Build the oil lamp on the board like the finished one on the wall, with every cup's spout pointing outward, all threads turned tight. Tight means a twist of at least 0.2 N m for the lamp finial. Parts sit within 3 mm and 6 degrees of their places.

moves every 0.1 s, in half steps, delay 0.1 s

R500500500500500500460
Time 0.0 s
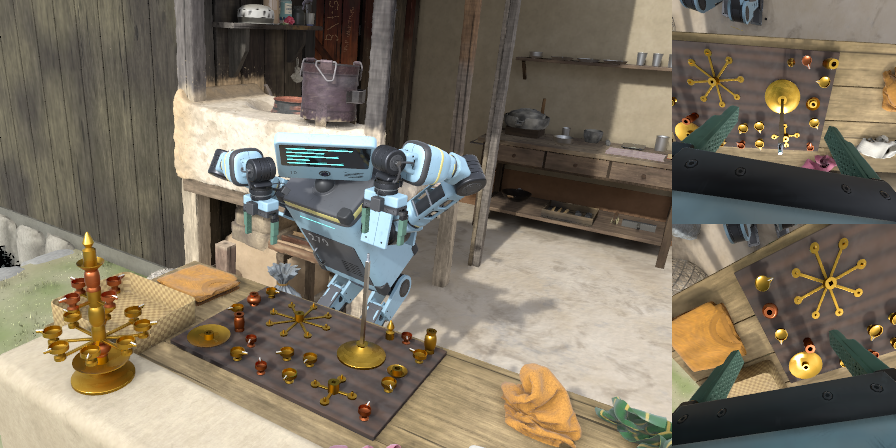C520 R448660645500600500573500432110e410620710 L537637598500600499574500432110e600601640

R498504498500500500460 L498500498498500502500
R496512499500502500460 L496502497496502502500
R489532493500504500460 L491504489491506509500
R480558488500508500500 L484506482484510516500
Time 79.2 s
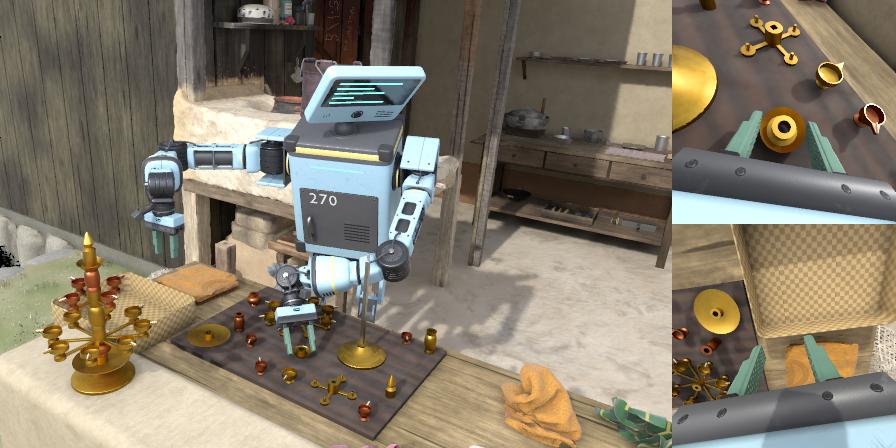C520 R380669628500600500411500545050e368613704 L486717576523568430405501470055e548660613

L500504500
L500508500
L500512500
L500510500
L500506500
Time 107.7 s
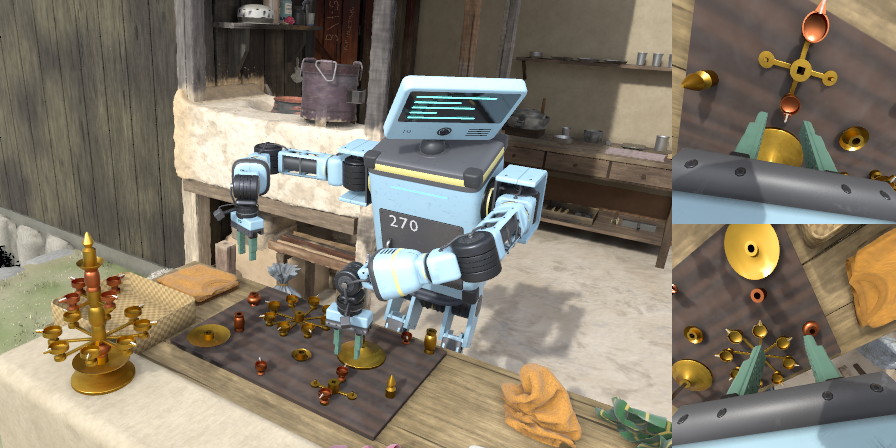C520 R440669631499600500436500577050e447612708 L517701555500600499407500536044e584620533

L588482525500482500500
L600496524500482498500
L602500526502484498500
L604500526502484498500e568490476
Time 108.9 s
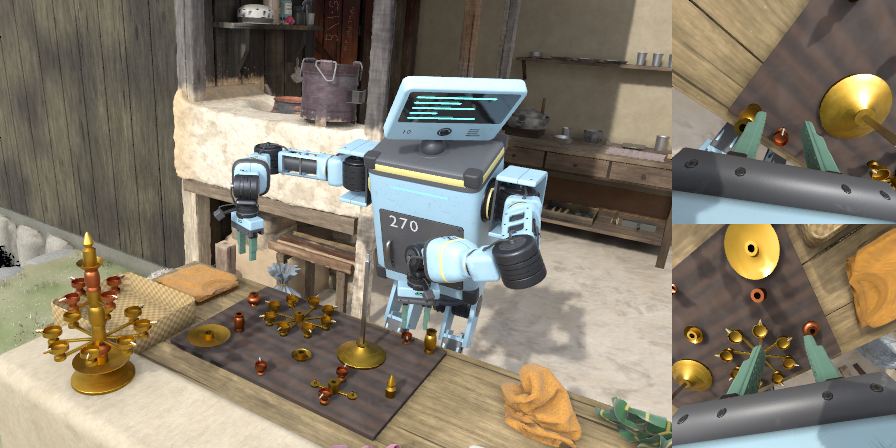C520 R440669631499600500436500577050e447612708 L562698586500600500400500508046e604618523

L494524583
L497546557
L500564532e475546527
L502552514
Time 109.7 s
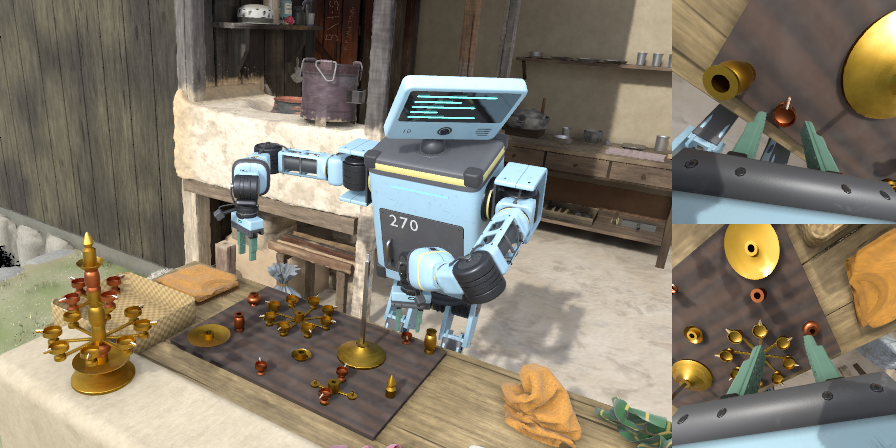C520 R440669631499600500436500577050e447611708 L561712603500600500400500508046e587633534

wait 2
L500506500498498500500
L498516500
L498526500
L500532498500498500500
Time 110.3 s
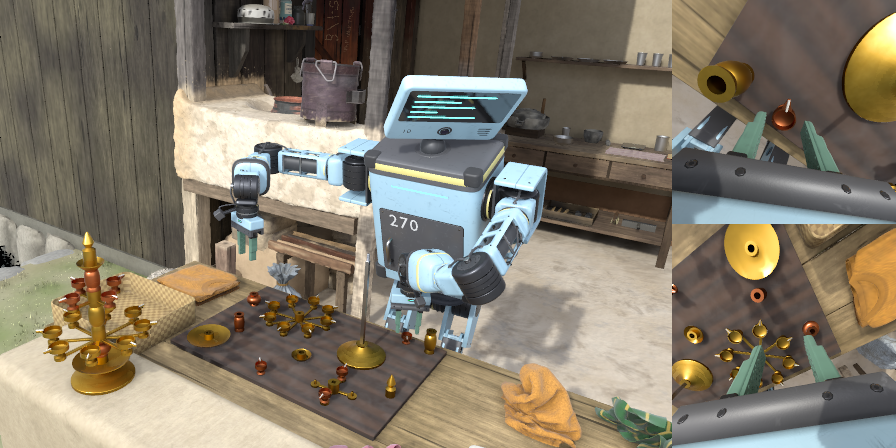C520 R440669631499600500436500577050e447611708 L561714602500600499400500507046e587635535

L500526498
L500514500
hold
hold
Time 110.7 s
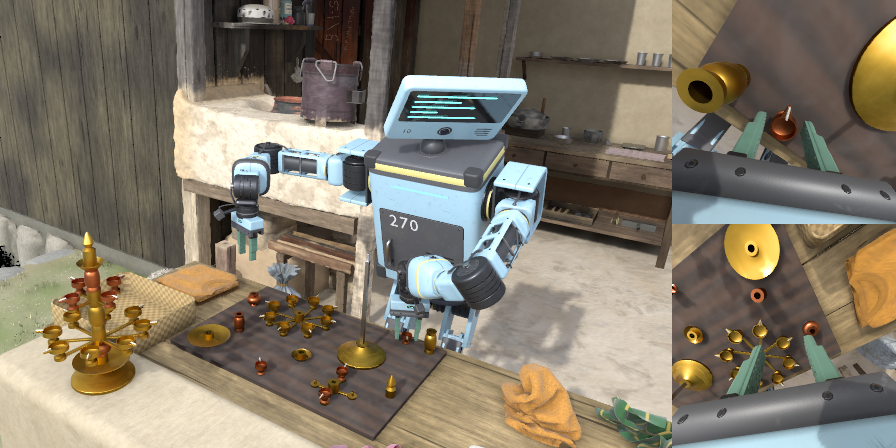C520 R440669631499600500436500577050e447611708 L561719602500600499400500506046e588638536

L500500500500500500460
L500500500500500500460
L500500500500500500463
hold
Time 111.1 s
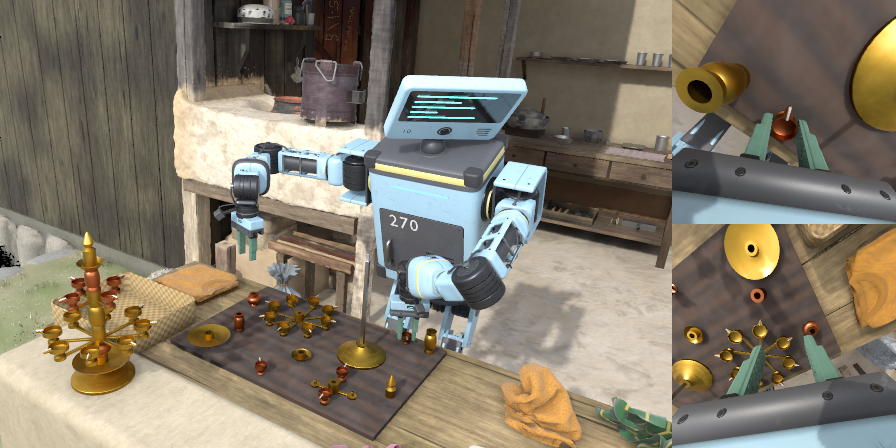C520 R440669631499600500436500577050e447611708 L561719602500600499400500506030e588638536

hold
L500494498
L497488492500496500500
L491480477500488500500
L485474458500480500500
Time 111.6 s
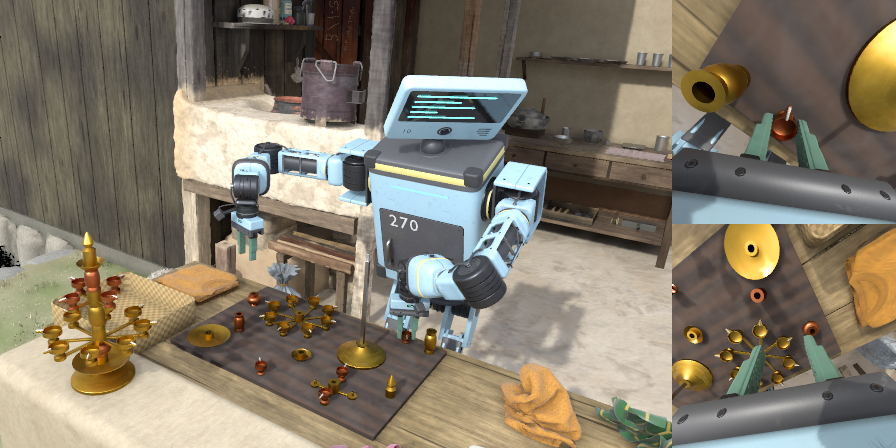C520 R440669631499600500436500577050e447611708 L561717601500600499400500504030e588637535

L478478438500472500500
L473486427500466500500
L470488421500464500500
L470488419498464500500
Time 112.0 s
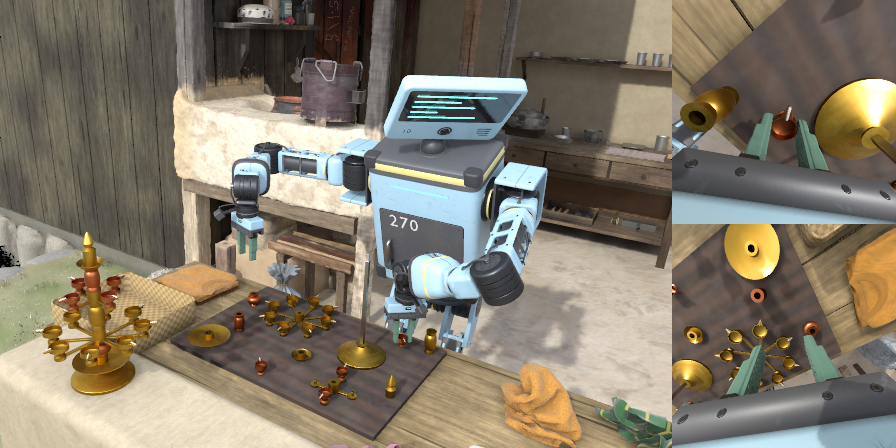C520 R440669631499600500436500577050e447611708 L555712587500600499402500482030e596632529

L470488419498464500500e532478482
L468490421500464500500e527480487
L466492424500462500500e521486489
L463492426498462502500e513490494
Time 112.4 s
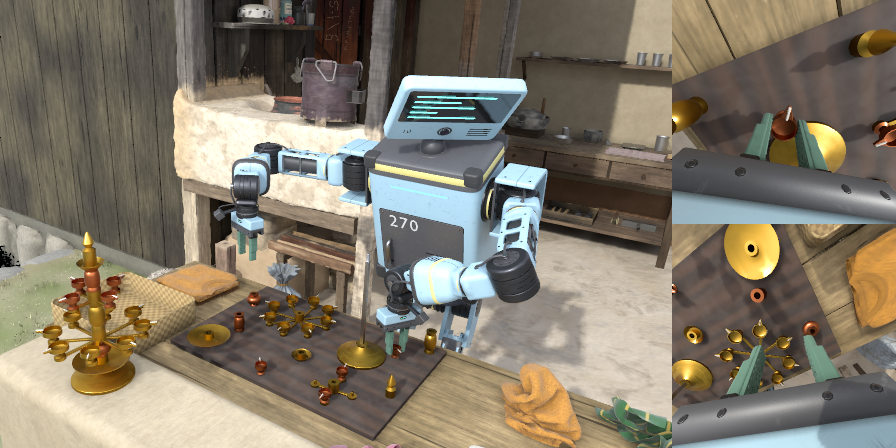C520 R440669631499600500436500577050e447612708 L548710569500600499411500455030e603627525

L455498433500464500500
L446500436500464500500
L442506439500464500500
L440506439498464502500
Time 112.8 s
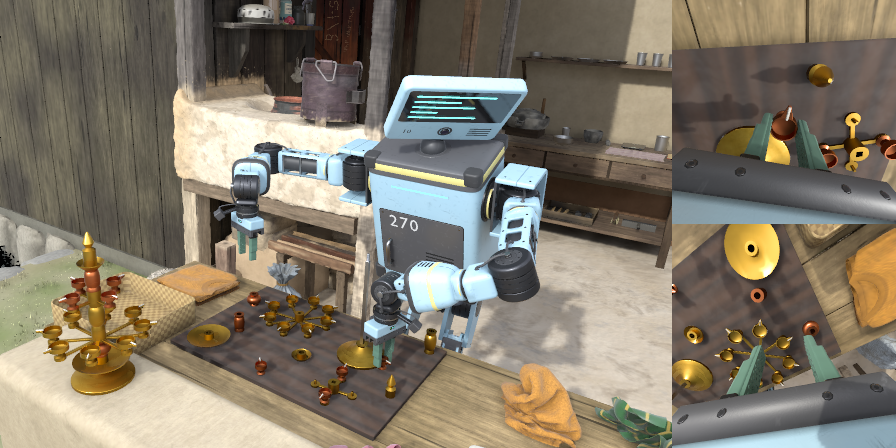C520 R440669631499600500436500577050e447612708 L538709554501600499427500432030e603627525

L440504439498464502500
L442506441498464500500e462506515
L449508446500468500500e462506517
L458512455500474500500e468510518
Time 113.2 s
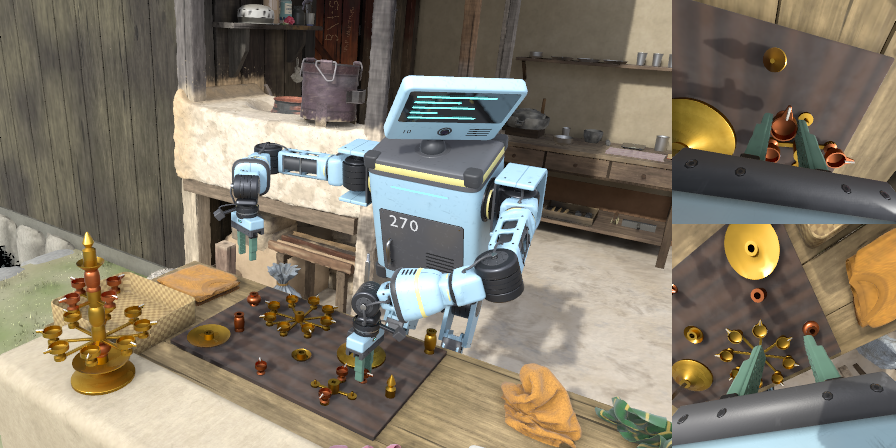C520 R440669631499600500436500577050e447612708 L525711541500600499449499414030e596629528

L472510471498482500500
L486510488
L496504497500498502500
hold
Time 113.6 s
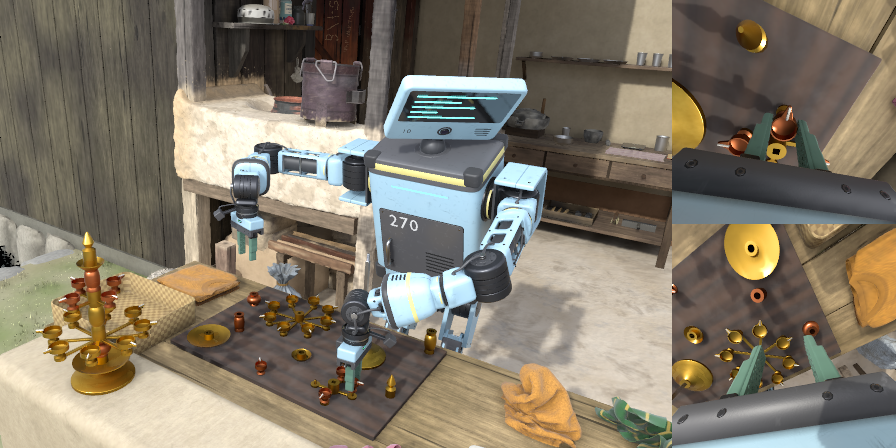C520 R440669631499600500436500577050e447611708 L519713536501600499458499409030e591631531

hold
hold
L500502500
L502506500
L502508500
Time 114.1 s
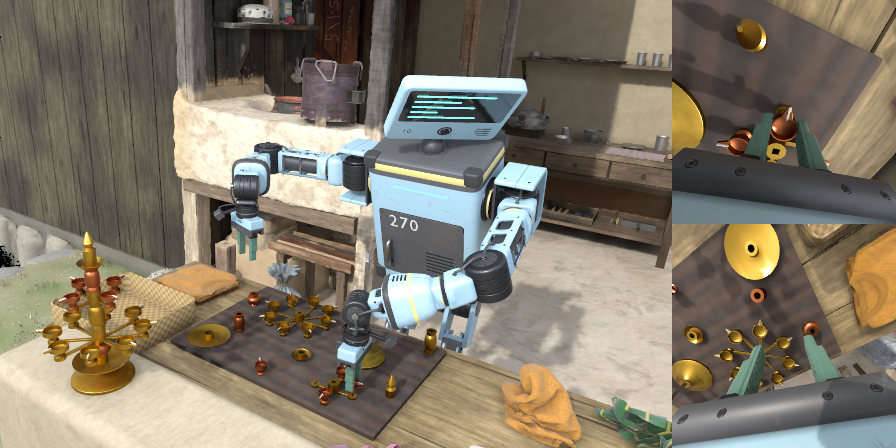C520 R440669631499600500436500577050e447611708 L520713536500600499459499409030e591631531

L500508500
L500508500
L500510500
L500510500
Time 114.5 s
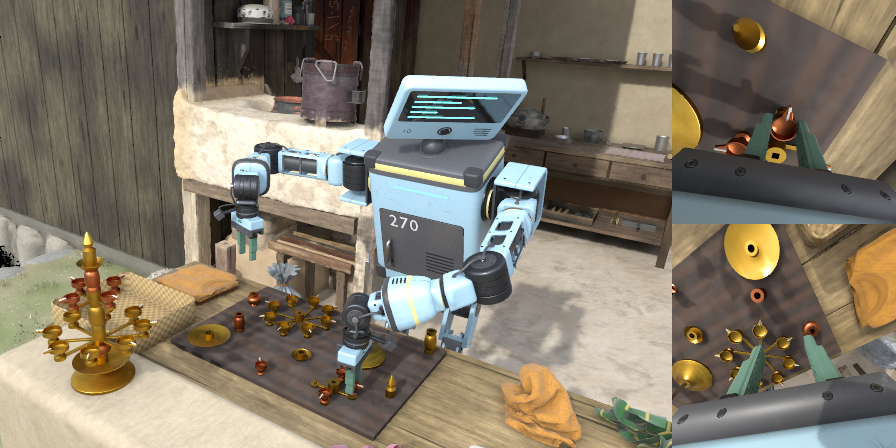C520 R440669631499600500436500577050e447612708 L520715536500600499459499409030e591632532

L500508500
L500506500
hold
hold
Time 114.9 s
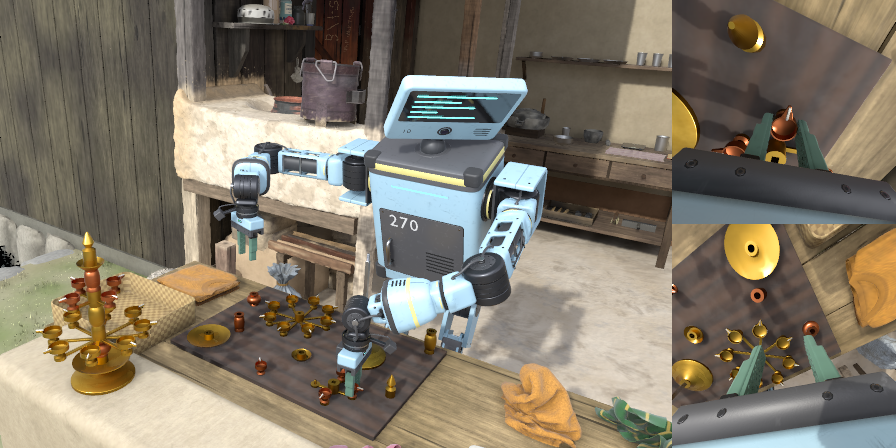C520 R440669631499600500436500577050e447611708 L520717536500600499458499409030e591634532

L500500500500498498513
hold
L500500500500500500500
hold
R500500500500500500496
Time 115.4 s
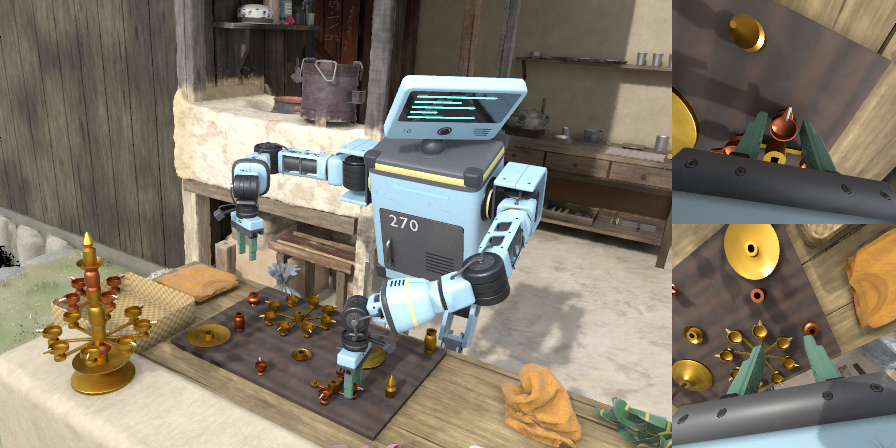C520 R440669631499600500436500577050e447612708 L520717536501600499459499409043e591634532

R501502496500504500500 L500492500
R503506490500510500500 L504482500
R507512477500520500500 L515460494
R512520464500528500500 L529440486
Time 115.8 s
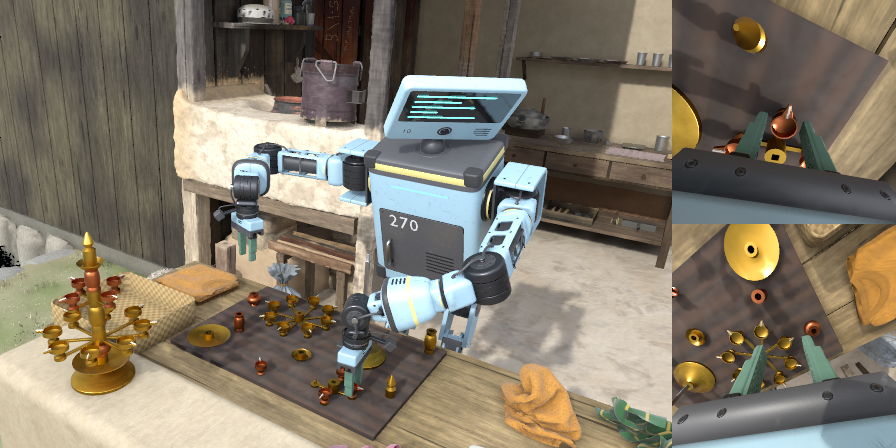C520 R440670630499600500439500579046e447612707 L520715536501600499459499409043e591633532

R513522456500534500500 L548430478e554452467
R512524452500538500500 L563432474e568450465
R514524454500538500500e484504452 L571432469e575454469
R515526456500538500500e486502451 L573432469e578458476
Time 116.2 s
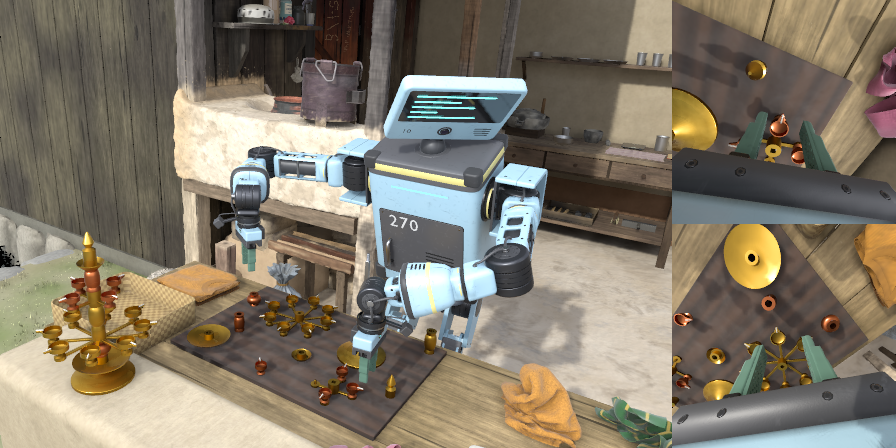C520 R442675621500600500461500592046e443614698 L530701531500600499459499409043e603623525

R512522452500538500500 L571430469e578458482
R512524454500536500500 L571432471e577458488
R512526454500536500500 L573436471
R514524454498538500500 L571432469
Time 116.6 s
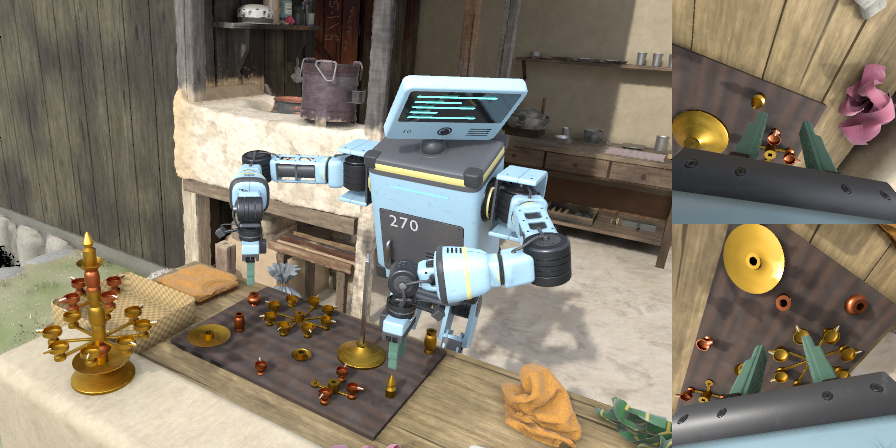C520 R445680611500600500488500599046e440615687 L546685525500600499459499409043e620614520

R515526456500538500500 L573438469
R512524454500538500500 L575446469
R512524454500538500500 L582464466
R512524454500538500500 L588480461e583488516
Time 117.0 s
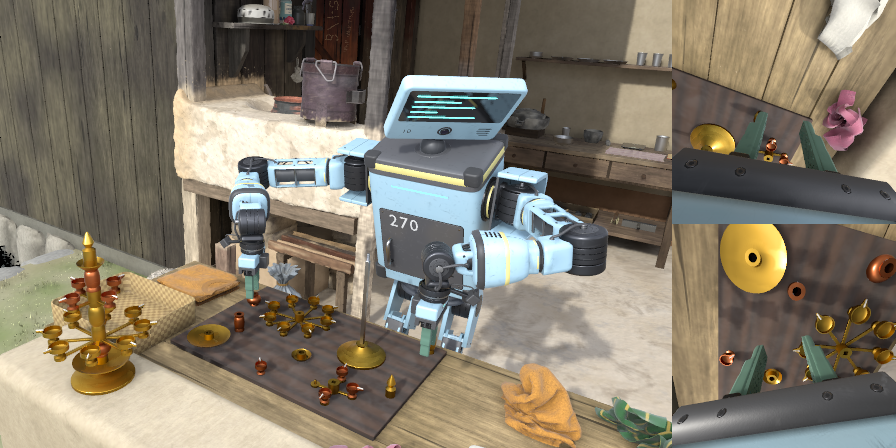C520 R448686601500600500517500598046e439618676 L562672518500600499459499409043e638608520

R512524454498538500500 L592492460e579492520
R512524454498536502500 L594498460e582502526
R512522454500536502500 L596500460e578504531
R514524454500538500500 L594502460
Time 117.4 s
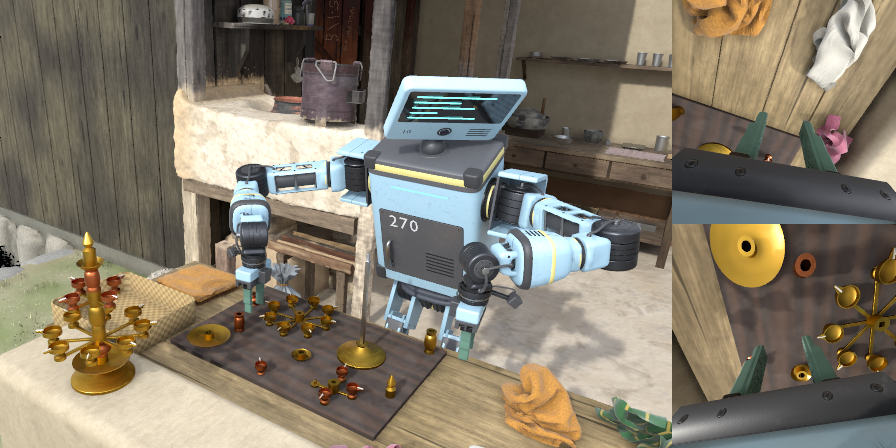C520 R450691590499600500545501589046e439622665 L582669509500600499459499409043e657606525

R514526454500538500500 L594500458
R512526454500536500500e510512452 L594500460
R512524454498538500500 L588500463
R512522454498538500500 L577500468
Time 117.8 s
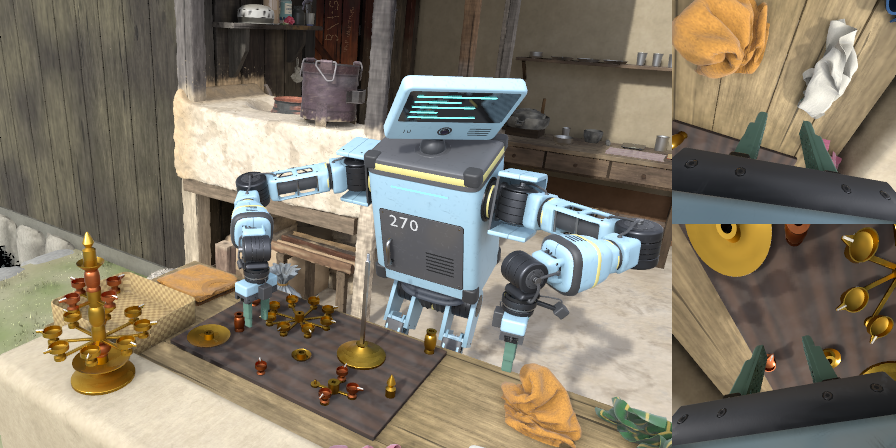C520 R453697580500600500568500573046e442625654 L603669500500600499459500409043e672608532

R512524454500536500500 L552500478
R512524454500536500500 L525500487
R514526454500538500500 L507500495
R513526456498538500500 L502500500502500500500
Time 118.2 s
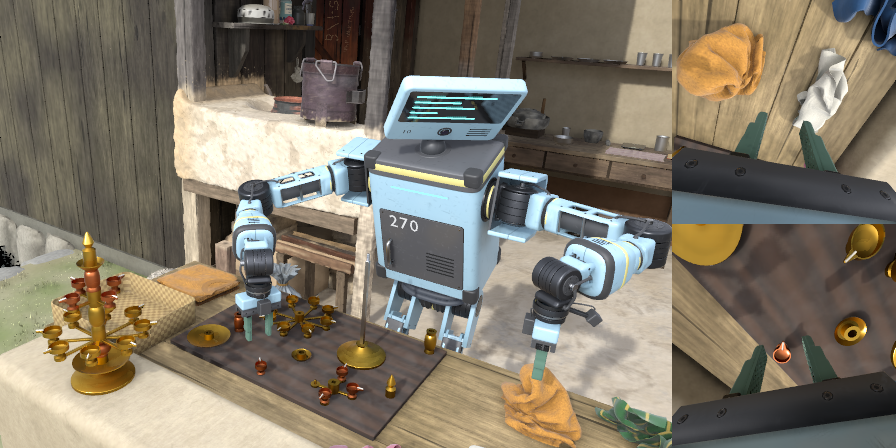C520 R456702570499600500586500551046e445629644 L615669495500600499459500409043e679609537

R511528460498534500500
R510532467500526500500
R507528479500516500500
R503520490500508500500
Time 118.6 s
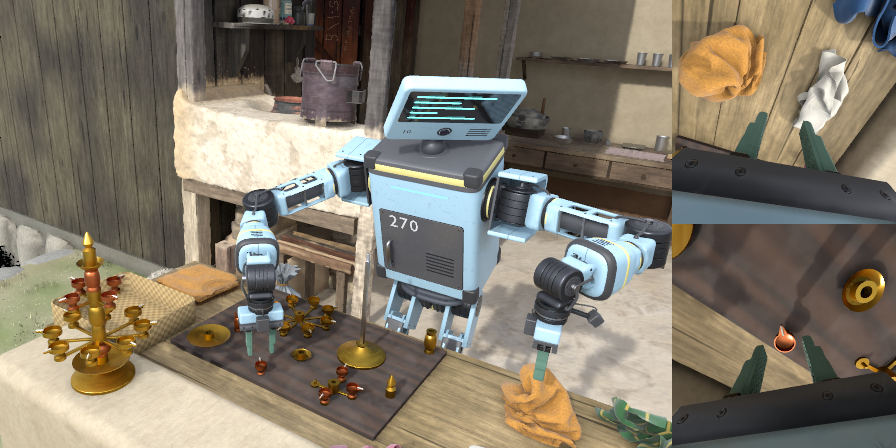C520 R458709561500600500596500527046e450634635 L615669495500600500459500409043e679609537

R500510498
hold
hold
hold
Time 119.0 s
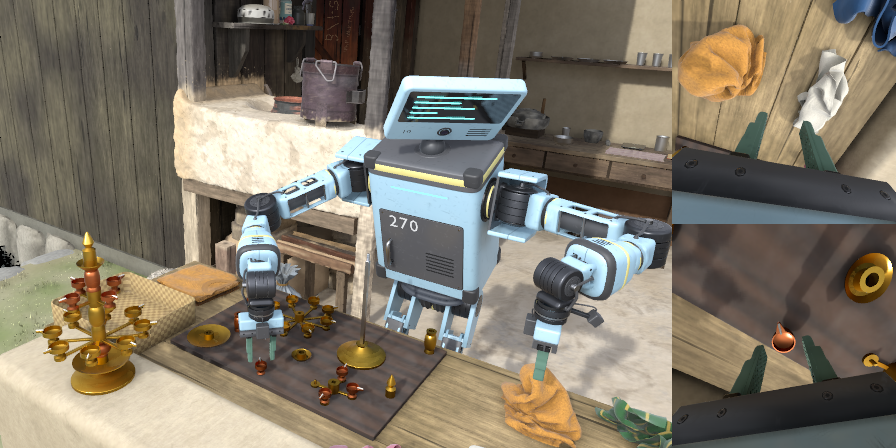C520 R459711560500600500597500524046e452635633 L615669495500600500459500409043e679609537

R500506500
R500516500e504500498
R500528500
R498534498
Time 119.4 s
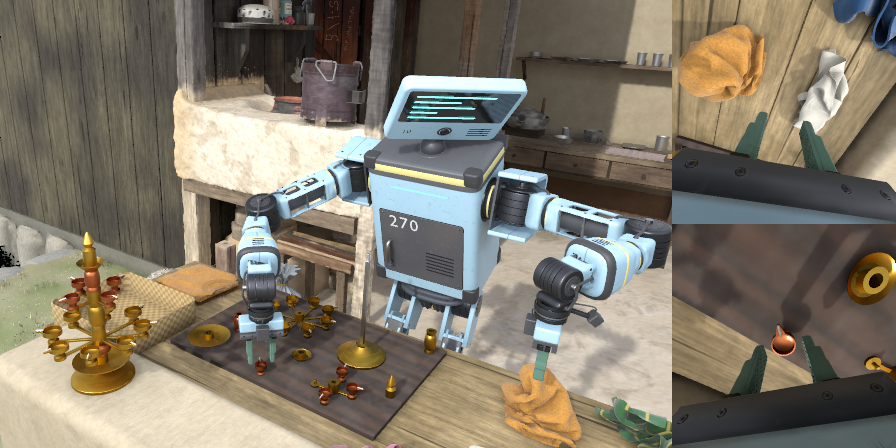C520 R458713560500600500597500524046e452635633 L615669495500600500459500409043e679609537

R500528500
R500512500
R500504500 L500498500
R500502500
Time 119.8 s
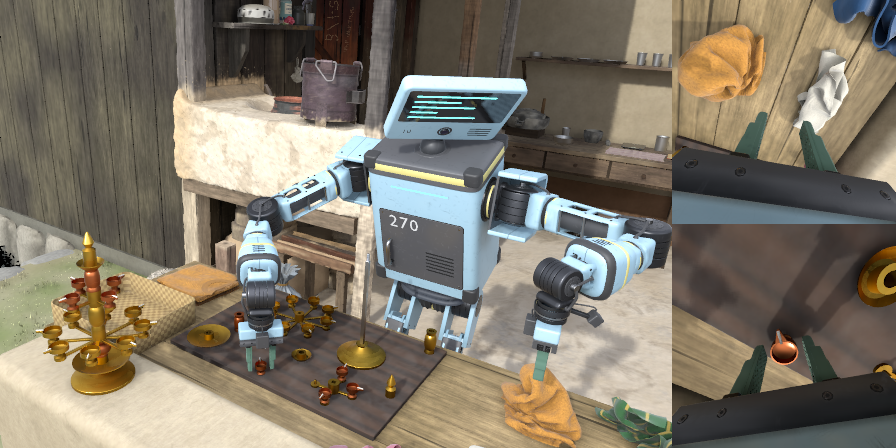C520 R458718560500600500597500524046e453638632 L615669495500600500459500409043e679609537

hold
R500500500498500500460
R500500500498500500460
R498500500500500500460
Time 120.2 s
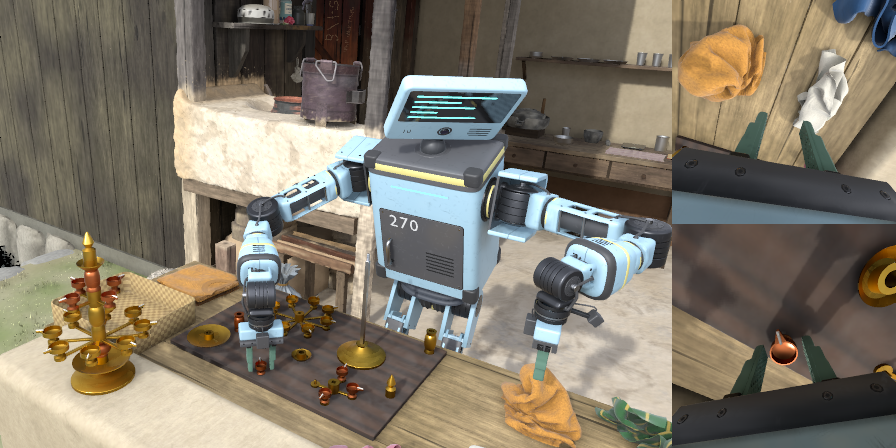C520 R458718560500600499597501524038e453638632 L615669495500600500459500409043e679609537

R500500500500498500469
R500498500
R500494500
R504486498500498500500
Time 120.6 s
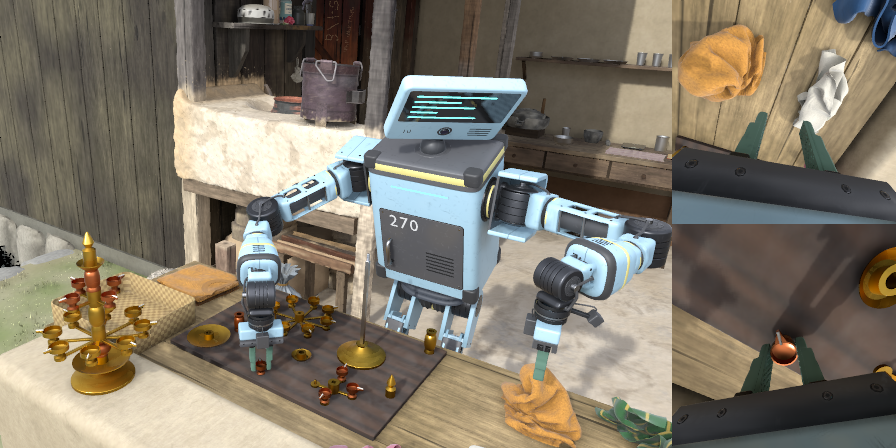C520 R458718560500600499597501525029e453638632 L615669495500600500459500409043e679609537

R516480496500490500500
R527476493500480500500
R539480489502472500500
R549486486502468500500
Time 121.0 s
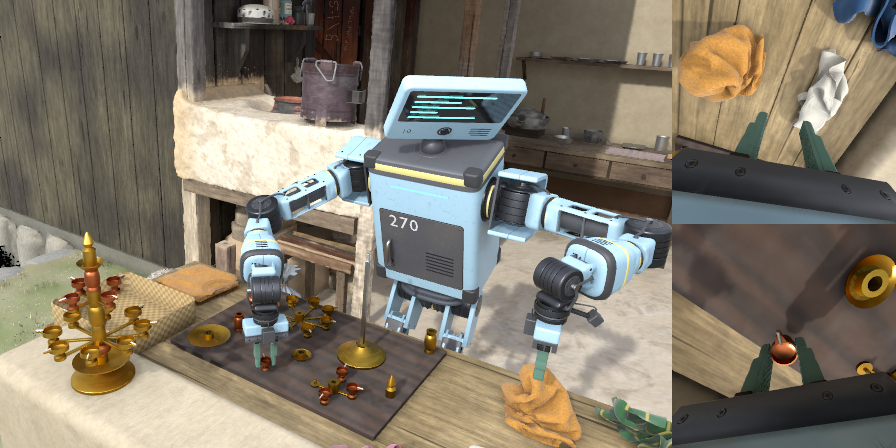C520 R463714558500600499594501535029e453636632 L615669495500600500459500409043e679609537

R551490486500466500500
R551490486500464500500
R551494486500464500500e513492474
R552496483500464500500
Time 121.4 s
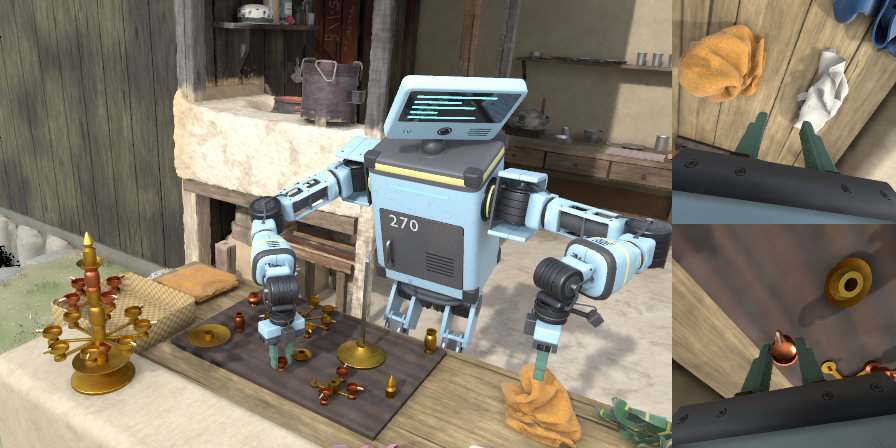C520 R474712555500600500581500558029e455636627 L615669495500600500459500409043e679609537

R551498486500464500500
R551498486500464500500
R553500485500464500500
R551500486500466500500
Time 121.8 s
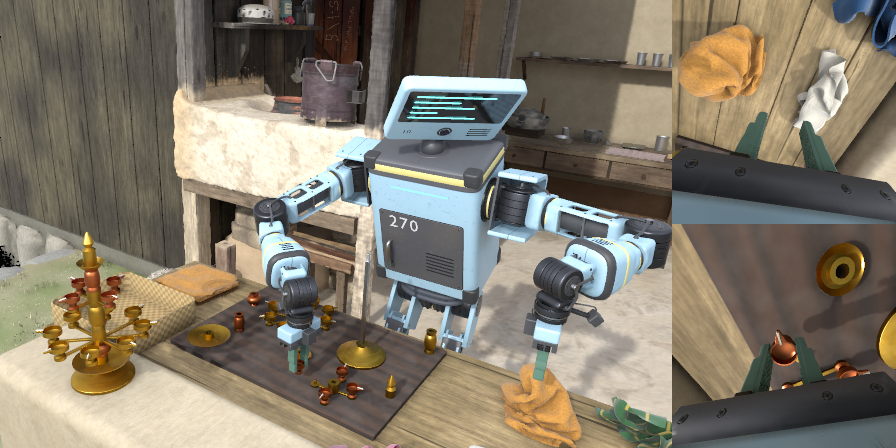C520 R485711552499600500562500578029e459635621 L615669495500600500459500409043e679609537

R545504486500470500500
R537508489500474500500
R523510493500484500500
R512508497498492500500
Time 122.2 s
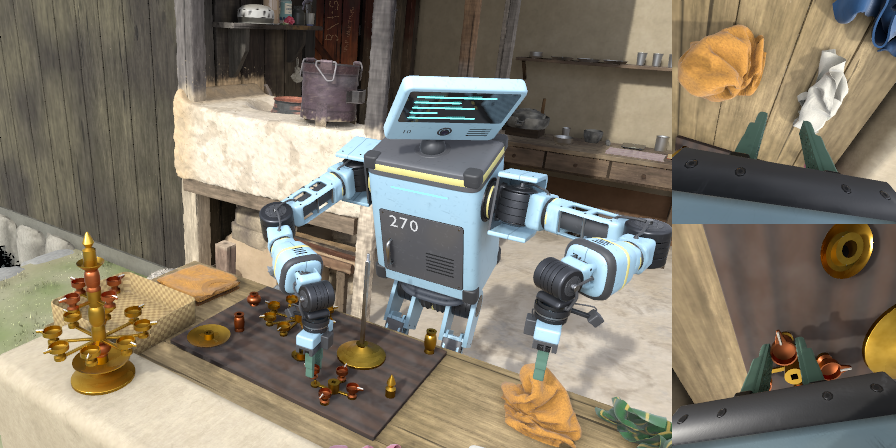C520 R494713549499600500543500590029e464636616 L615669495500600500459500409043e679609537

hold
hold
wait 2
R500502500
R500506500502502500500
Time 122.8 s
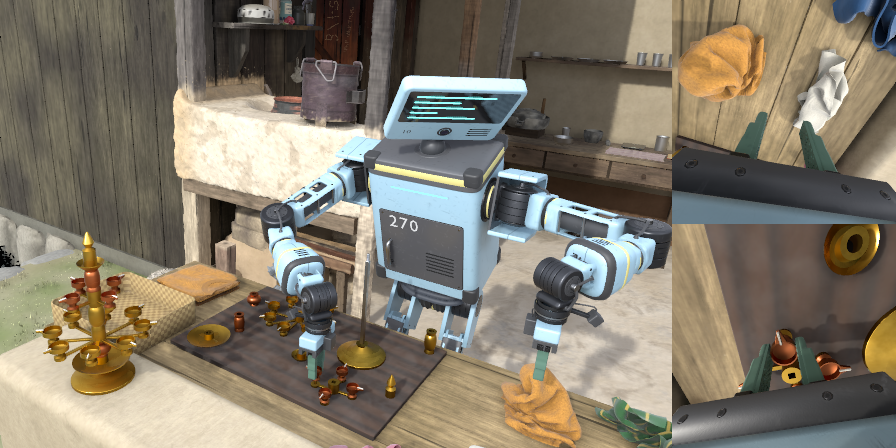C520 R495713548499600499542501591029e465637616 L615669495500600500459500409043e679609537

R500508500
R500508500
R500508500
R500510500
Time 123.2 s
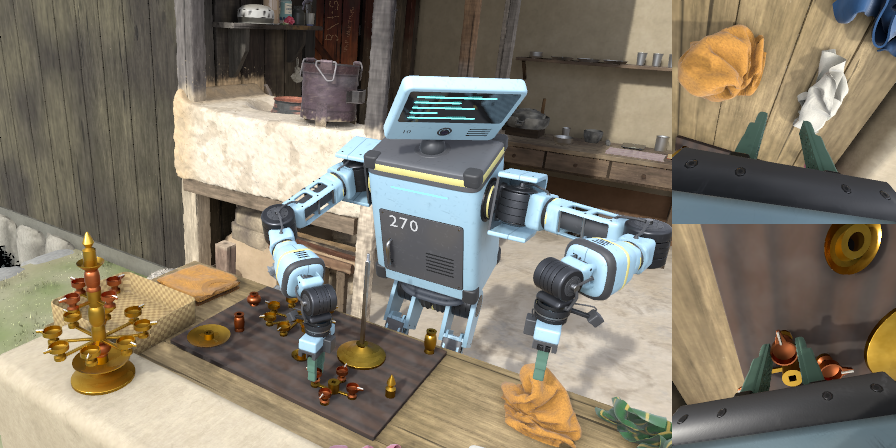C520 R495715548499600500542500591029e466638616 L615669495500600500459500409043e679609537

R500510500
R500508500
R500504500
R500502500
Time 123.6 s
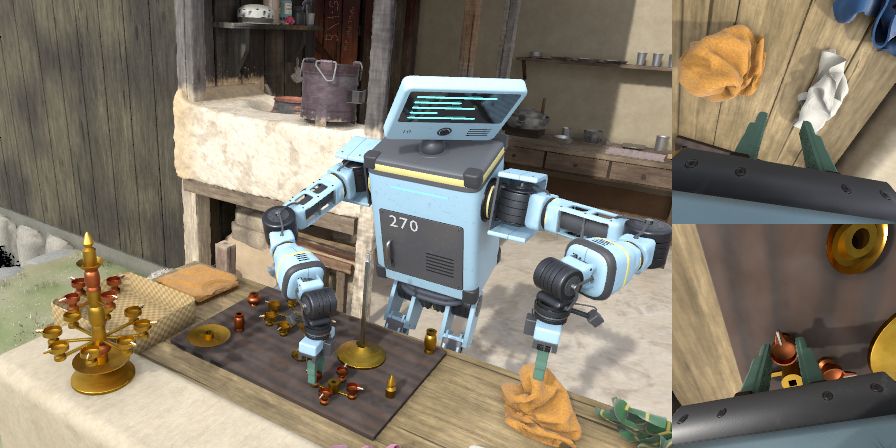C520 R495717548499600500542500591029e466639615 L615669495500600500459500409043e679609537

hold
hold
R500500500500500500513
hold
hold
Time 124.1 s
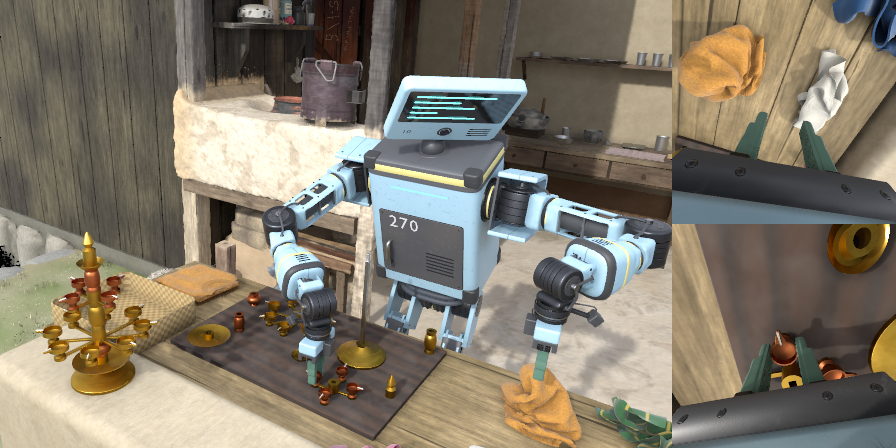C520 R495717548499600500542500591035e466639615 L615669495500600500459500409043e679609537

hold
hold
R500492500
R500478500e494482499
R496452500e488468499
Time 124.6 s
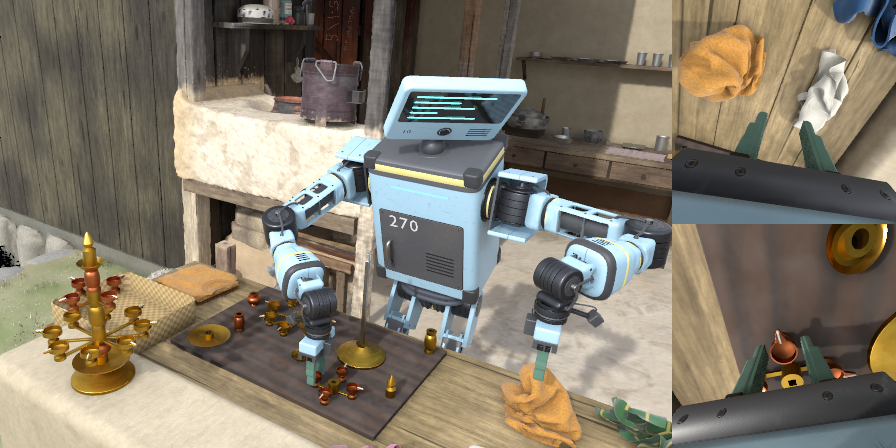C520 R495716548499600500542500591042e466639616 L615669495500600500459500409043e679609537

R491430505502502502500e480460504
R474432515505506505500
R449450528508510513500
R425472542510516519500
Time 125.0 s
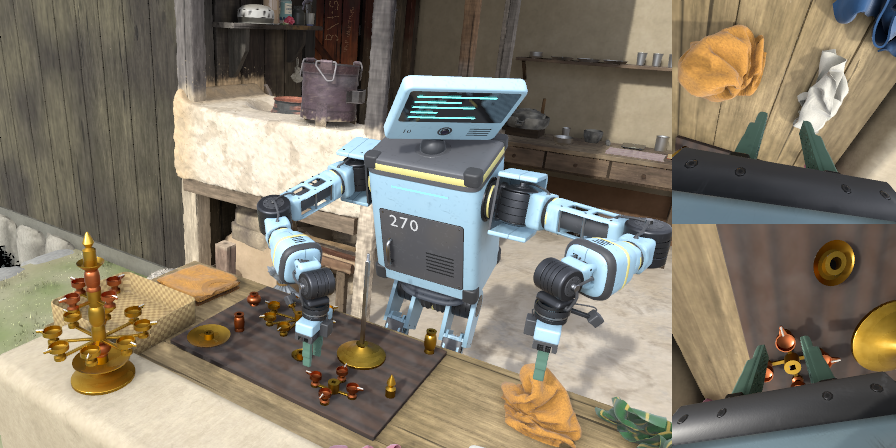C520 R491703551496600502545500589042e462631617 L615669495500600500459500409043e679609537

R406490554513518523500
R398498559515520524500e471482530
R398498557517520526500e477480525
R400498557517520524500e481486523
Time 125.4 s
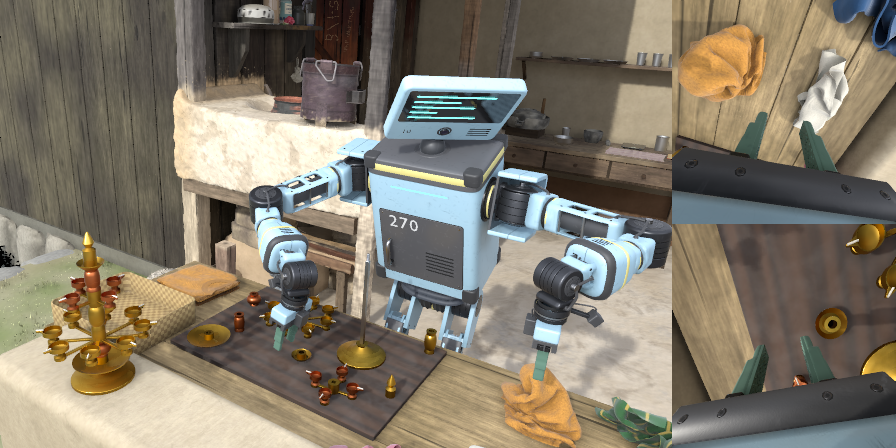C520 R470700563480597514557500582042e455626623 L615669495500600500459500409043e679609537

R400498559519520524500e483490524
R401498561519520524500e486494520
R400500559519520522500e488496518
R402506558521520522500
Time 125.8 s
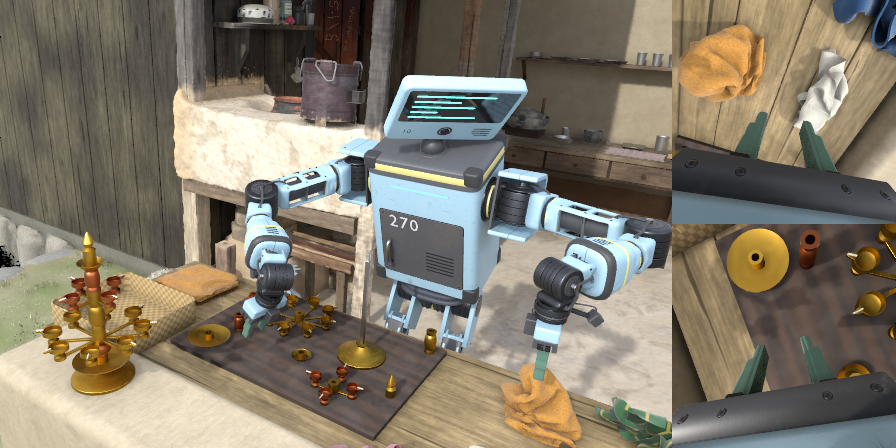C520 R449700576467589531569500572042e451624629 L615669495500600500459500409043e679609537

R406516558523520521500
R410526555523520519500
R414532553522520517500
R425536547520516516500
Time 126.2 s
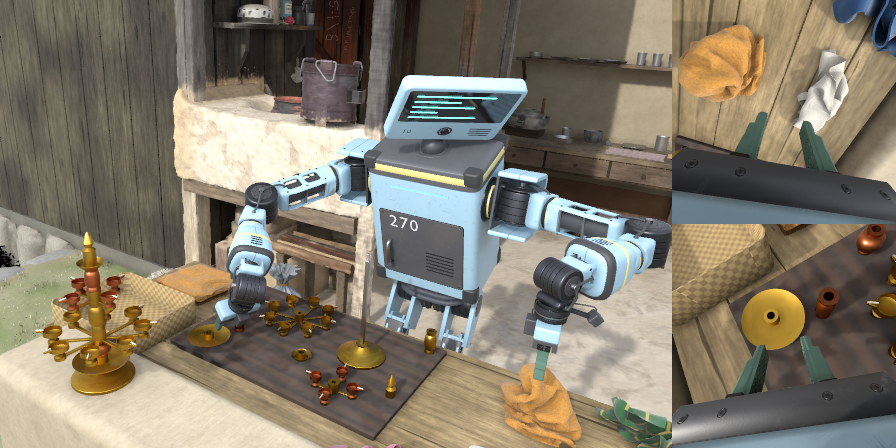C520 R428704589462577551580500560042e451627630 L615669495500600500459500409043e679609537

R442538537516512512500
R466530520509508507500
R487520508
hold
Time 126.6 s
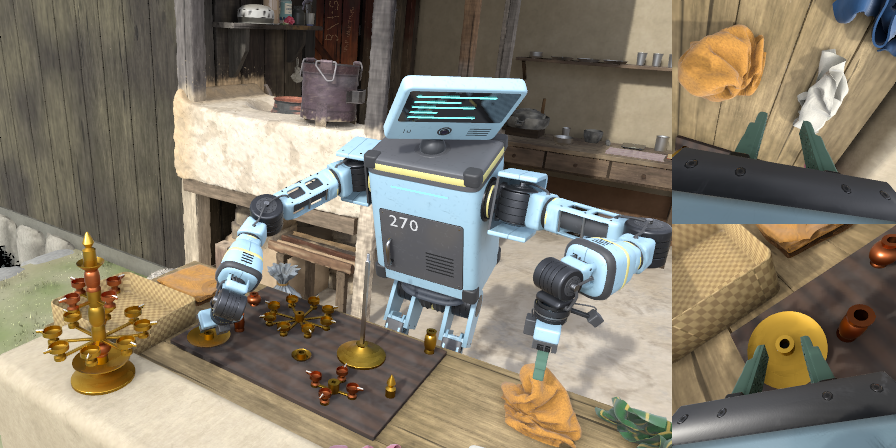C520 R417711597462568562585500553042e455634627 L615669495500600500459500409043e679609537

R500504500
hold
hold
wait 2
R497506504500500502500
